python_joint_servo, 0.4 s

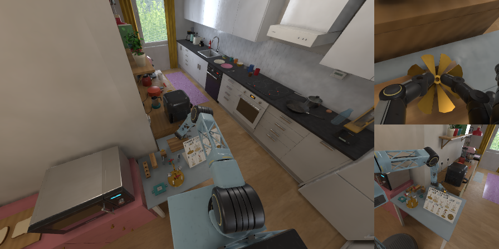R joints 8 88 19 73 43 -28 40, 926 24 79, 59 -14 -79, -18 -98 3, 9, tips 0 -16 175, 30 111 167, 0 16 177, -30 109 169. Torso joints 886. Base. Camera 18 183 1237, 66 -17 -73, -25 -97 0
arm.servo_j([0.132, 1.543, 0.331, 1.274, 0.750, -0.484, 0.701])
arm.gripper.move(0.009)
arm.move_thumb(0.000, -0.016, 0.175)
arm.move_index(0.030, 0.111, 0.167)
arm.move_middle(0.000, 0.016, 0.177)
arm.move_ring(-0.030, 0.109, 0.169)
torso.move(0.886)
base.move(0.000, 0.000, 0.000)

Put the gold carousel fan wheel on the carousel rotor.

arm.servo_j([0.120, 1.355, 0.318, 1.441, 0.890, -0.504, 0.668])
arm.gripper.move(0.000)
arm.move_thumb(0.000, -0.004, 0.170)
arm.move_index(0.030, 0.098, 0.175)
arm.move_middle(0.000, -0.003, 0.169)
arm.move_ring(-0.030, 0.108, 0.170)
